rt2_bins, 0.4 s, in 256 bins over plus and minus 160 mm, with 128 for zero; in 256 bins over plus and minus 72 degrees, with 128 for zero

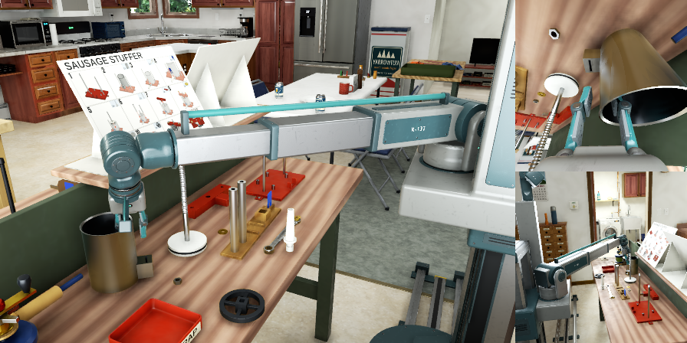R 679 621 119, 22 -26 -94, 76 65 0, 30. Base. Camera 51 1263 603, 40 -84 -37, -90 -43 0

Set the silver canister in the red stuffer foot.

0 128 128 128 128 128 128 254 128 128 128
